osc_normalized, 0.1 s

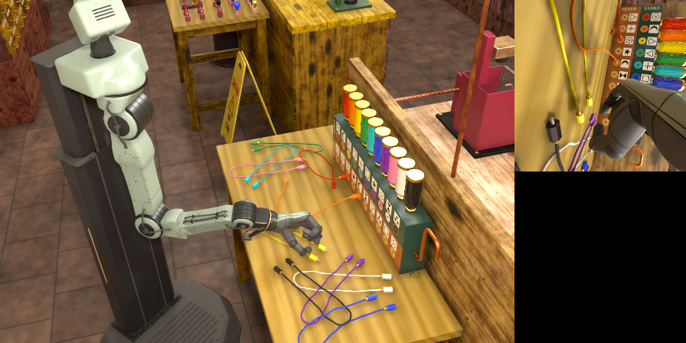R 563 236 52, 82 1 -57, -1 100 0, 12, tips 22 34 129, 24 78 131, 8 52 89, -13 49 79. Base. Camera 1251 -811 1331, -52 60 -61, 78 62 -6

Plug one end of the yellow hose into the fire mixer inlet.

[0.003, -0.005, -0.008, -0.001, 0.001, -0.009, 0.78, 0.000, 0.000, 0.000, 0.000, 0.000, 0.000, 0.000, 0.000, 0.000, 0.000, 0.000, 0.000, 0.000, 0.000, 0.000]
